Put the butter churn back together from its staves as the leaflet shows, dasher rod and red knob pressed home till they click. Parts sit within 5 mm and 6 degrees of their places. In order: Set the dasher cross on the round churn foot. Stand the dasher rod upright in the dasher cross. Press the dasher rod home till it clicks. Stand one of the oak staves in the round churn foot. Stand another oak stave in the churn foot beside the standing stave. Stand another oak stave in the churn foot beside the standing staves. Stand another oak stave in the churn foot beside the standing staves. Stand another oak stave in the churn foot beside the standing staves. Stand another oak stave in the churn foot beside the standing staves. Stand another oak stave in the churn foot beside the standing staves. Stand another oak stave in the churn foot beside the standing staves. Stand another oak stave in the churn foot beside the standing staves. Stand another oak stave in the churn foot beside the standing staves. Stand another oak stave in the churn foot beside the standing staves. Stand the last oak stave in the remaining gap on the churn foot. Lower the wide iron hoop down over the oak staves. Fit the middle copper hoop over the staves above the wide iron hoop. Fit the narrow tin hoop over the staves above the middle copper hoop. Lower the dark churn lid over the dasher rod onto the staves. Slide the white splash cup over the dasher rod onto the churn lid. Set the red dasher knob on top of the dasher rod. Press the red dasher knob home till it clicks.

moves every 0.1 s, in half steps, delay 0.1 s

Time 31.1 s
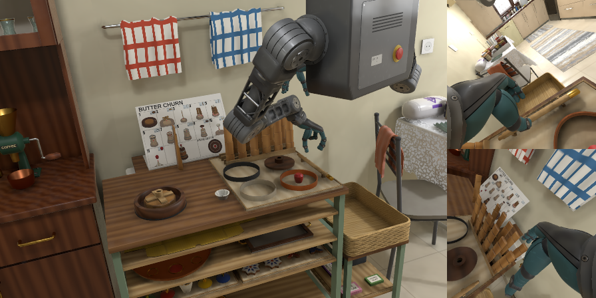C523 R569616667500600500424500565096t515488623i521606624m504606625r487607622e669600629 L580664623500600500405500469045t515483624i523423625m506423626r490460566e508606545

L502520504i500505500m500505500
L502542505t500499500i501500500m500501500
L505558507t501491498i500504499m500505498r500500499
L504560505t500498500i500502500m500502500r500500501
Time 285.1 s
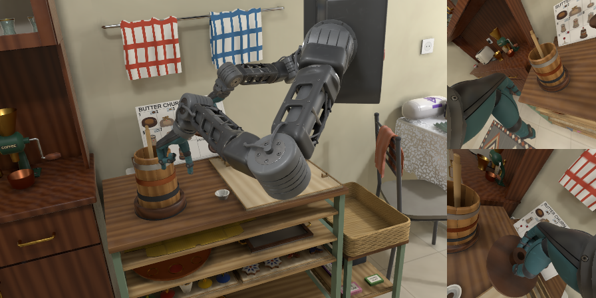C523 R474624609500600500417500556033t515523624i524570626m506570625r490543556e565589657 L456623510500600500588500452054t515501625i515406626m506456574r490460566e521585419

R397432455499472503500e419472459
R396432458499472503500e420466457
R396432458500472500500
R399436459500474500500
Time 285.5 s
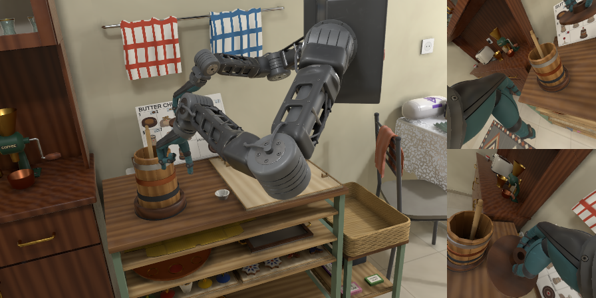C523 R453611601500600500408500539033t515523624i524570626m506570625r490543556e548583649 L456623510500600500588500452054t515501625i515406626m506456574r490460566e521585419

R405438458499476503500
R419448465499480503500
R439460474499484503500
R463476486500490500500
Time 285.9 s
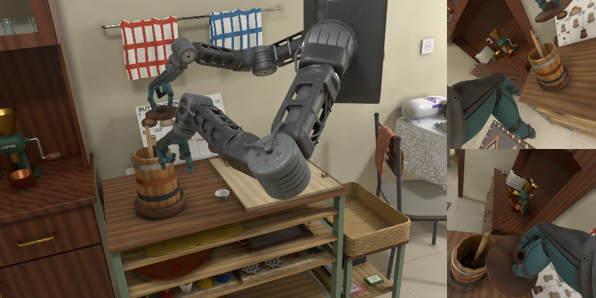C523 R435600593500600500403500523033t515523624i524570626m506570625r490543556e533575638 L456623510500600500588500452054t515501625i515406626m506456574r490460566e521585419

R484490494
hold
hold
hold
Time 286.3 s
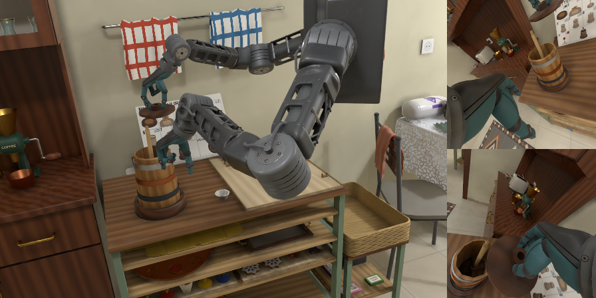C523 R432597592500600500402500520033t515523624i524570626m506570625r490543556e530572635 L456623510500600500588500452054t515501625i515406626m506456574r490460566e521585419

hold
hold
R500498500
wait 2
R490500478
R482500453499500503500
R475500432
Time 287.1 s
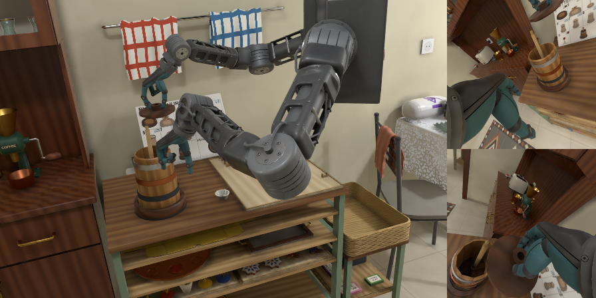C523 R431597591500600500402500521033t515523624i524570626m506570625r490543556e530572634 L457623510500600500588500452054t515501625i515406626m506456574r490460566e521585419

R474500431499500503500
R476502434e476486450
R480506443499500503500e482490458
R487514464e491498474
